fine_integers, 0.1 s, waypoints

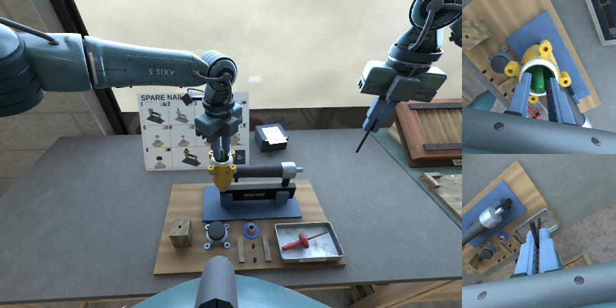R 451 -326 353, 0 1 -100, -39 -92 -1, 4. L 501 1 248, 1 -1 -100, 70 -72 1, 22. Base. Head -3 42. Camera 113 -4 592, 74 -4 -67, -5 -100 0
45142,-32646,35330,-30728,6225,75,431,50070,64,24798,29017,11781,25,2243,0,0,0,-523,7389

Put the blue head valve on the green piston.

45134,-32643,35295,-30727,6227,75,36,49865,-24,26498,28962,11919,33,2243,-13,1,0,-556,7386
